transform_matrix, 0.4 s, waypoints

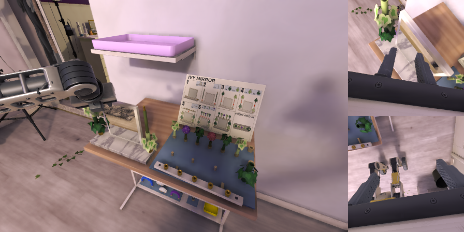R 387 -300 413, 0 0 -100, 0 -100 0, 110. L 445 426 255, 54 45 -71, 66 -75 2, 36. Base. Head 21 35. Camera 122 32 516, 77 29 -57, 36 -93 0
right matrix: 1.000 0.000 0.000 0.387 0.000 -1.000 -0.001 -0.300 0.000 0.001 -1.000 0.413; gripper: 0.110
left matrix: 0.520 0.659 0.543 0.445 0.479 -0.752 0.453 0.426 0.707 0.024 -0.707 0.255; gripper: 0.036
base: 0.000 0.000 0.000
head: 0.367 0.610

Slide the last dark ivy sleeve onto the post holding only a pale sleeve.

right matrix: 1.000 0.000 0.000 0.387 0.000 -1.000 0.000 -0.300 0.000 0.000 -1.000 0.413
left matrix: 0.548 0.489 0.679 0.443 0.345 -0.871 0.349 0.279 0.762 0.043 -0.646 0.222
head: 0.365 0.610
